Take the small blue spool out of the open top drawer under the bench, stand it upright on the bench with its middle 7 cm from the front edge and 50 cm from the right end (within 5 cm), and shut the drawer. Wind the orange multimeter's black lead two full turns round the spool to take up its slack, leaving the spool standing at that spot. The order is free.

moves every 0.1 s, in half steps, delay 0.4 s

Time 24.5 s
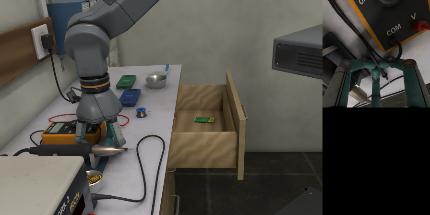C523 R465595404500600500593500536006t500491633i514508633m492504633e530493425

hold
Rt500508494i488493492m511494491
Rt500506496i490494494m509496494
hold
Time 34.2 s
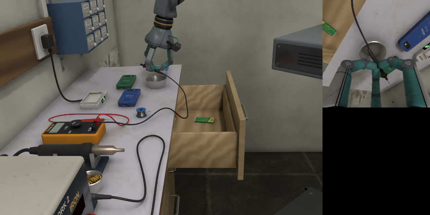C523 R489582511472596505405473487002t500493632i512507632m494502632e546455489

R481498447504454505500
R481500447504454505500
R479500446502454503500
R478502444501454504500
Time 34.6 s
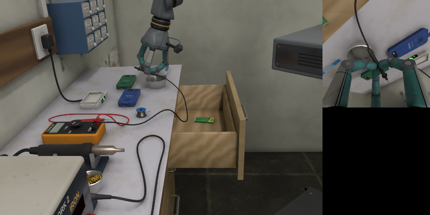C523 R485581502469595500413471460002t500493632i512507632m494502632e544455485

R478502444501454504500
R479502446498454504500
R482502446498456504500
R483502448498456504500
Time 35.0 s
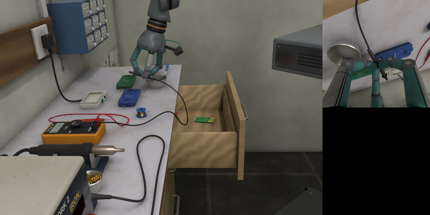C523 R481582492467594493428471437002t500493632i512507632m494502632e542457482

R485502446498456504500
R484502445498456504500
R484502445498456504500
R484504442497454502500
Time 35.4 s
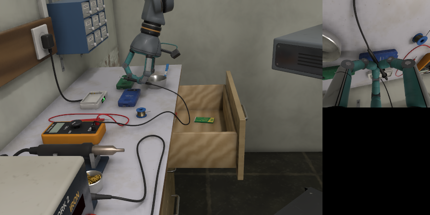C523 R478582484468594485445469422002t500493632i512507632m494502632e540459480

R487504442498454501500
R487502442498454501500
R488502444500456500500
R491502447500458500500
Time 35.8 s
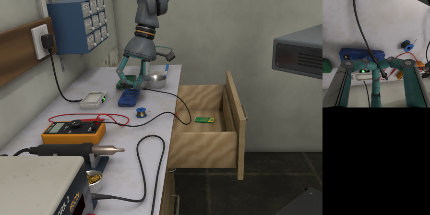C523 R475583472472593475472468410002t500493632i512507632m494502632e537462476

R494500465500470500500
hold
R502498496
hold
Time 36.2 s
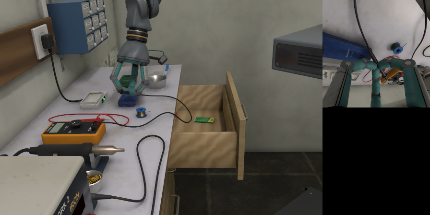C523 R472584462480593468497467406002t500493632i512507632m494502632e534466471

hold
R500498483501486502500
R497500462501470502500
R497500445501458502500
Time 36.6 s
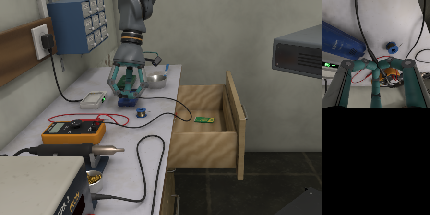C523 R472585459483593466507467406002t500493632i512507632m494502632e534467470

R499500441500454500500
R503500443500454500500
R504500445500456500500
R505500454500462500500
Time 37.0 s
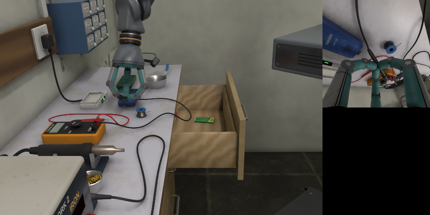C523 R471585455486593465517468407002t500493632i512507632m494502632e533468469

R505500464500470500500
R503498480
R501498492498492501500
R500496497
